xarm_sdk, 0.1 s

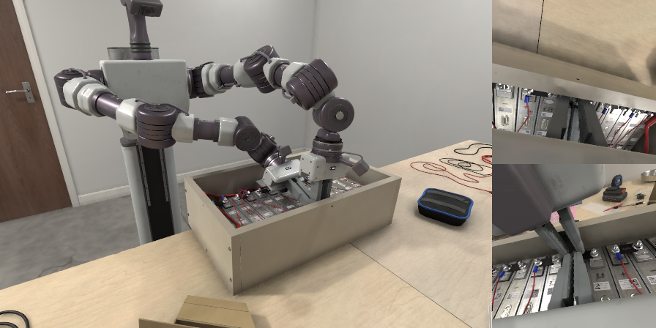R 674 235 109, 92 5 -39, 6 -100 0, 4. L 688 235 103, 6 -12 -99, 2 -99 12, 16. Camera 1075 -174 443, -81 46 -38, 49 87 -1
right.set_servo_cartesian([674.2, 235.2, 108.7, -179.8, -67.0, 3.1])
right.set_gripper_position(34)
left.set_servo_cartesian([688.1, 235.2, 103.1, 172.9, -3.4, 1.5])
left.set_gripper_position(132)

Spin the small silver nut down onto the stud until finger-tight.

right.set_servo_cartesian([674.3, 235.3, 107.5, -179.9, -66.9, 3.3])
right.set_gripper_position(0)
left.set_servo_cartesian([687.5, 235.1, 103.3, 172.8, -3.3, 6.0])
